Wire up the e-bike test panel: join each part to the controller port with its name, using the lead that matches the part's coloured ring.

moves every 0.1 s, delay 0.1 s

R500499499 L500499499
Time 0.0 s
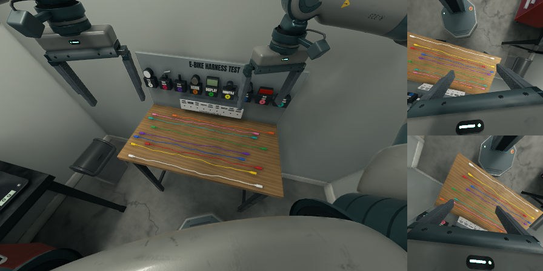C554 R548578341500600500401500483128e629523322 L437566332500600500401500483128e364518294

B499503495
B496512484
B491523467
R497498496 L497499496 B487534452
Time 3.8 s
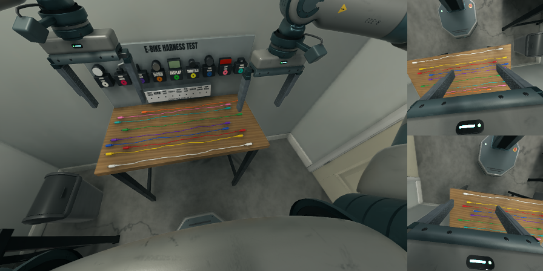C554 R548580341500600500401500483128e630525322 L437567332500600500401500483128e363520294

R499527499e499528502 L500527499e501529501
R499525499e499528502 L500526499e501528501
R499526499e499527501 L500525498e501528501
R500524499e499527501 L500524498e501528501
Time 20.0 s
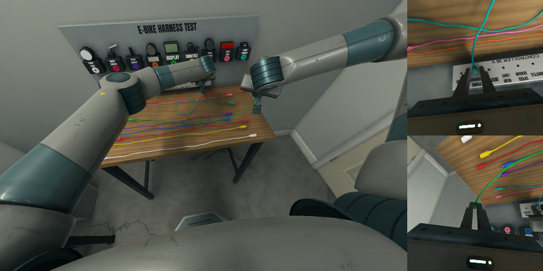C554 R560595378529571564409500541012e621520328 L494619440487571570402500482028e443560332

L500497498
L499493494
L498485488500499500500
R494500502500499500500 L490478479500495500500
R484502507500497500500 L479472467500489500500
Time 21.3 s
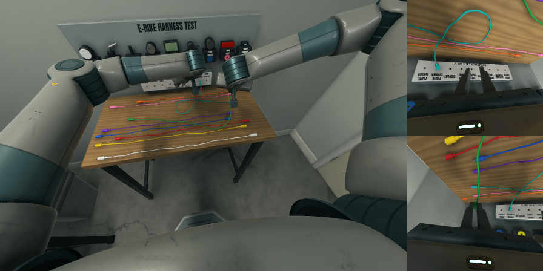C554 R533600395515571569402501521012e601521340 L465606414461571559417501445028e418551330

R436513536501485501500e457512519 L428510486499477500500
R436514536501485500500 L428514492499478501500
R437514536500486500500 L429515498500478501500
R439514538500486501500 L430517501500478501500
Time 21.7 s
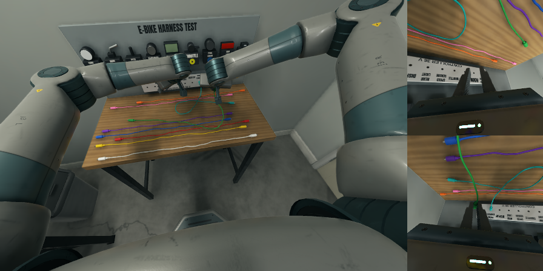C554 R510607409502571571400501503012e583526348 L439612409446571546436500424028e406555327

R443516539501486501500 L433519504500479500500e493512497
R450518541501486501500 L437520506500480500500
R459518539501488501500 L445520507500482500500
R471517536501492501500 L456519507500485500500
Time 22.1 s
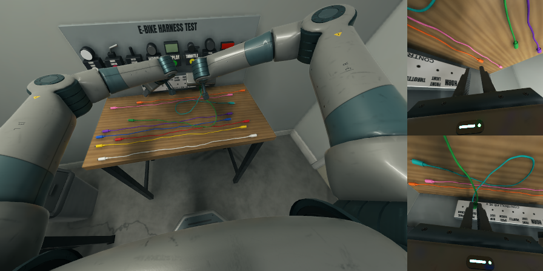C554 R491613422492571570401500488012e571533351 L417618411437571531456500410028e404559326

R481514529 L467516506500490500500
R490511521501498500500 L478510504501494501500
R496506512 L487506502
R499502505 L494502500
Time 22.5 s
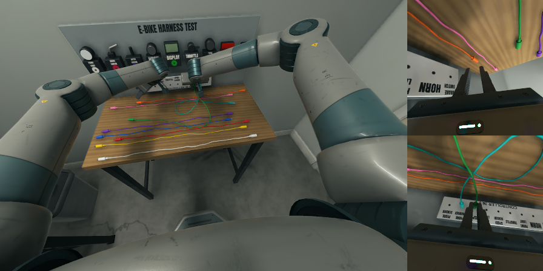C554 R485618431488571570402500482012e565538352 L406624413433571523467500406028e406562325

hold
hold
L500499499
hold
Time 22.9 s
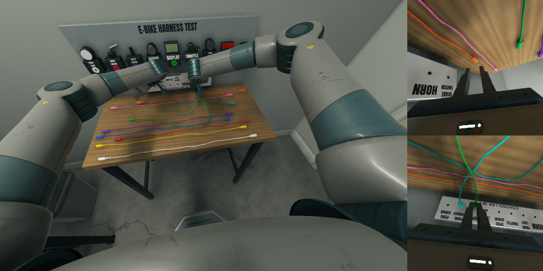C554 R484618432487570570402500482012e565538352 L405624413433570523467500406028e405563326

hold
hold
R501499499 L501499499
L502499499
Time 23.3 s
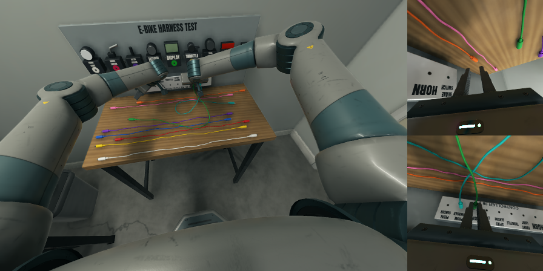C554 R484618432487570570402500482012e565538352 L405624413433570523467500406028e406563326

R502499499
hold
hold
hold
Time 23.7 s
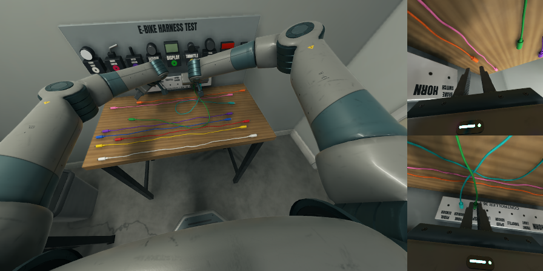C554 R485618433487570570402500482012e565538352 L405624414433570523467500406028e406563326

hold
R499499502 L496507501500500499506
R498499506 L492515503
R497499510 L490524504
R497499513 L492526504
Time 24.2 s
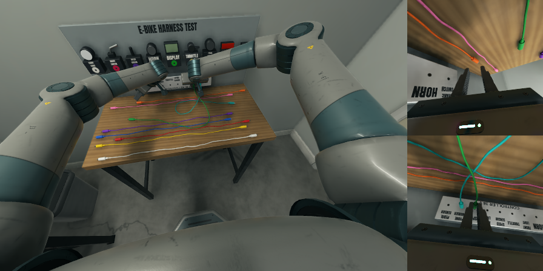C554 R484618433487570570402500482012e565538352 L404626414433571523467500405034e406564326

R497499515 L495523502e511512502
R497498517 L498517501
R498498516
R498498515502500501500
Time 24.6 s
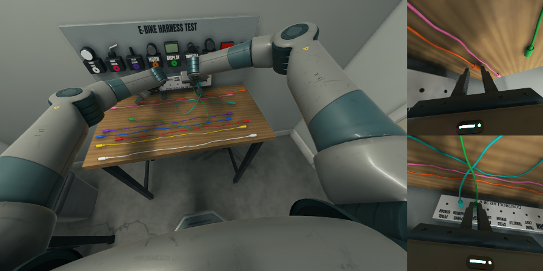C554 R483619437488572568402500482012e561540353 L402634416433571523467500405034e408568327

hold
hold
R499498511 L500501500
hold
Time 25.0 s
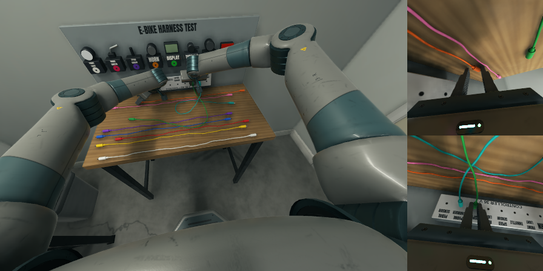C554 R483619438488573568402500482012e561540354 L402635417433571523467500406034e408568327

hold
L499501500
L498502501
L498503502
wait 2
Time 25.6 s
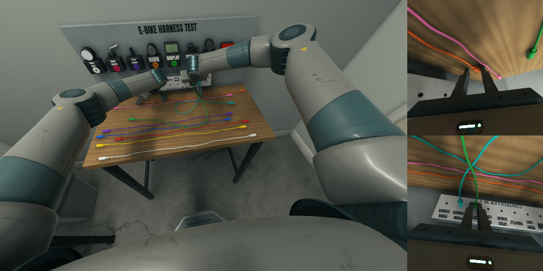C554 R483619438488573568402500482012e561540354 L401636417433571523467500405034e409569327

hold
R499498504 L500500499500500500466
R500498498 L501500499
R501498497
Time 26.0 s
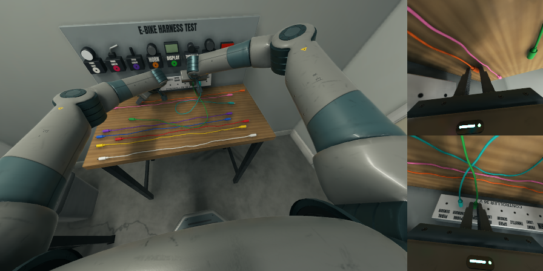C554 R484619438488572568402500482012e561540353 L401636417433571523467500405013e409569327

R500498497
hold
hold
hold
hold
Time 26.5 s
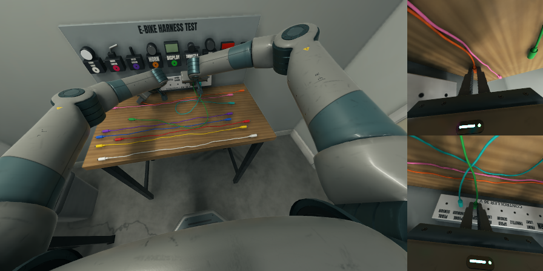C554 R484619437487571569402500482012e563539352 L402636416433571523467500405012e409568326

R500498497500500500516 L500495497500501500500
L501489495500503500500
R501497497 L501482494500507500500
R501496496 L501477494500511500500
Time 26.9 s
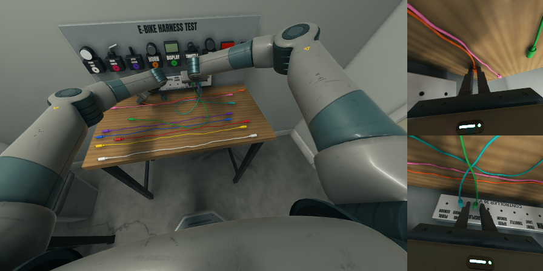C554 R484618436487571569402500482028e563539352 L402633415434571525464500407012e405567325

R502490492 L502476494500513500500
R504484487500503500500 L503476494500514500500
R508478481500509500500e499483498 L504476494500514500500
R512476475500516500500 L505475494500515500500
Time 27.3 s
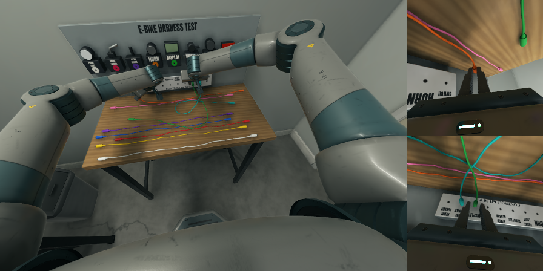C554 R485614433489571570401500485028e565536352 L403626413439571535450500413012e395562321

R517478471500521500500 L506475494500515500500
R520482468500524500500 L507476494500515500500e478484490
R523487467500525500500 L509477495500515500500
R525491467500525499500 L511478495500515500500
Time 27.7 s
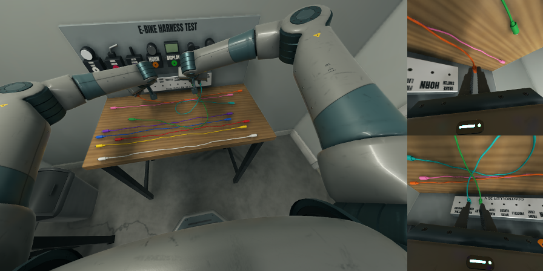C554 R491608423507571570401499510028e563530351 L405618412446571546436500423012e386557317

R527495467500525499500 L514479496500515500500
R528499467500525499500 L517481497500515500500
R528501467500525500500 L519485498500515500500
R528503467500525500500 L522489499500515500500
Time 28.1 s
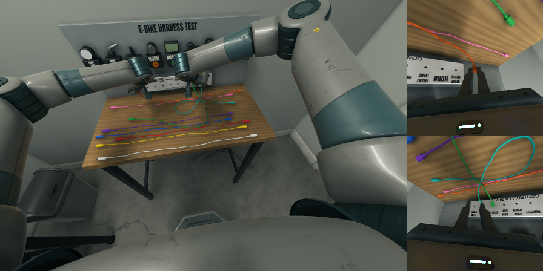C554 R500607413526571566407499538028e560528351 L410611411454570554424500436012e381553314

R528505467500525500500 L523494500500515500500
R528507467500525499500 L524497501500515500500e497498498
R527509468500525499500 L524500502500515500500e500498500
R527511468499525500500 L524502504500515500500
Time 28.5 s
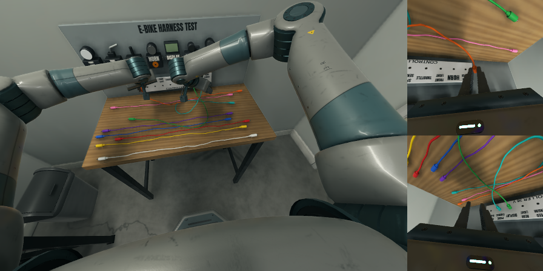C554 R509610402544570556422500562028e557530351 L418611412464570561414500450012e379552313

R527513470499525500500e494509501 L523505506500515499500
R528515471500525500500e491506500 L522507507500515499500
R530516475500525499500e493506500 L520507510500515500500
R531516478500525500500e499509501 L518507512500515500500
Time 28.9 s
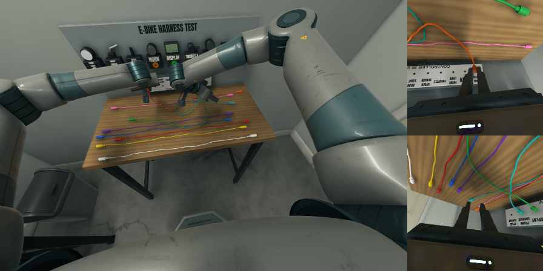C554 R516614394556571543439500580028e556532352 L424613414474571566407500463012e379553313

R532517484500524500500e504514502 L514509514500514500500
R532518489500522500500e503513502 L511510515500513500500
R528516494500519500500e500506501 L507509516500510500500
R523514498500515500500e499506501 L503509516
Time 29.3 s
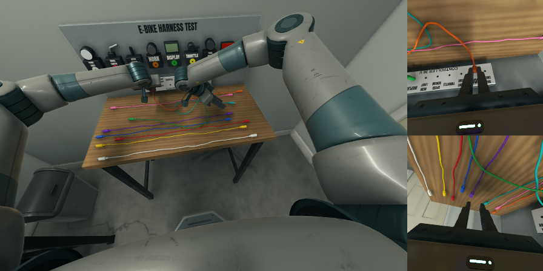C554 R528620389566571525465500594028e557535352 L429616419486571569402500480012e379555313

R518510500500510500500e500506501 L501508513
R514508501 L500506509501501500500
R509505500 L501503505
R505502499500501500500
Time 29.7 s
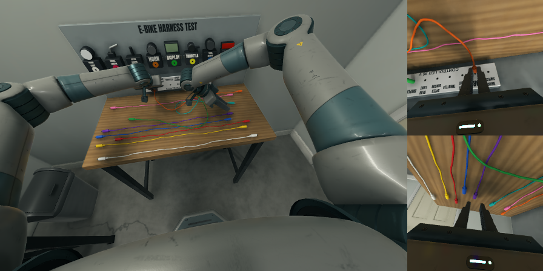C554 R533624389568571519474500596028e558536352 L429619423487571570402500482012e381557314

hold
hold
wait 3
L501497498
L502496497
